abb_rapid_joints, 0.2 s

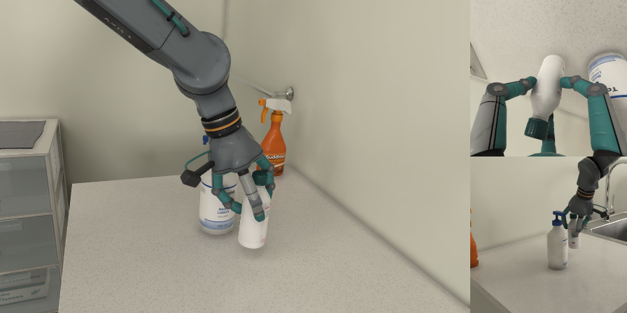R joints 92 28 98 -17 36 -86, 22 -592 112, -8 -40 -91, 99 -16 -2, 42, tips 0 -30 146, 25 14 145, -26 15 145. Torso joints 509. Camera -446 -349 407, 86 -36 -37, -36 -93 8
MoveAbsJ [91.9,27.7,97.9,-17.1,35.6,-86.2], vmax, fine, tool0;
g_MoveTo 42.4;
Set_thumb [0.0,-29.8,145.9];
Set_index [24.5,14.1,145.5];
Set_middle [-25.6,14.7,145.5];
Set_torso [509.1];

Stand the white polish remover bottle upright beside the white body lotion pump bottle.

MoveAbsJ [89.3,26.4,103.4,-20.1,32.8,-79.3], vmax, fine, tool0;
g_MoveTo 27.9;
Set_thumb [0.0,-9.2,137.6];
Set_index [2.1,0.3,134.0];
Set_middle [-2.5,-0.9,133.5];
